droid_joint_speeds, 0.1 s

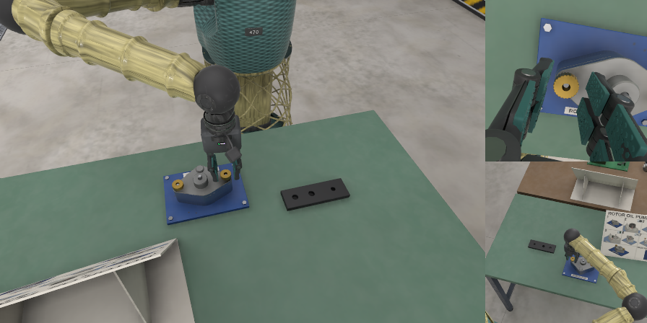R joints 109 41 72 105 101 81 61, 731 -141 101, 1 0 -100, -1 -100 0, 38. Torso joints 530. Camera 1170 -133 664, -63 5 -78, 11 99 -2

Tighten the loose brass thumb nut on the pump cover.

[-0.02, -0.01, 0.04, 0.01, -0.05, 0.05, -1.93, 0.66, -0.002]
